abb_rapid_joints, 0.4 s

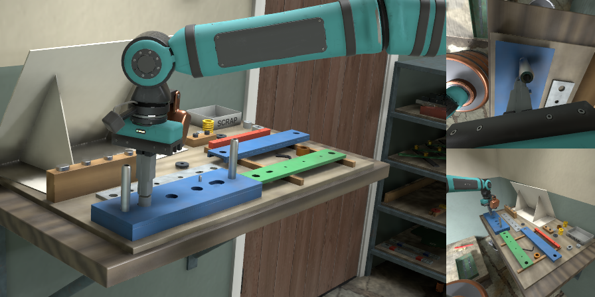R joints -64 3 101 0 76 109, 332 556 73, 0 0 -100, 71 71 0, 0. Base. Camera -734 896 493, 87 -39 -29, -39 -92 7
MoveAbsJ [-64.0,2.5,100.9,-0.2,76.2,109.1], vmax, fine, tool0;
g_MoveTo 0.0;
Set_base [0.0,0.0,0.0];

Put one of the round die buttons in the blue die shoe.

MoveAbsJ [-64.1,2.8,102.4,-0.2,74.5,109.1], vmax, fine, tool0;
Set_base [0.0,-0.1,0.0];
